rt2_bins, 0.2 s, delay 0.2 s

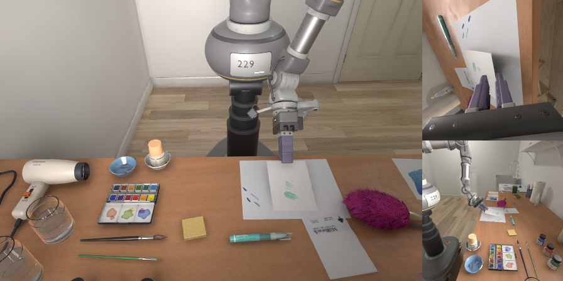R 533 68 36, 71 0 -71, -71 0 -71, 16. Camera 1072 -106 543, -78 -4 -63, -2 100 -4

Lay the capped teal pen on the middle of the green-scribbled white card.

0 126 127 138 141 123 107 202
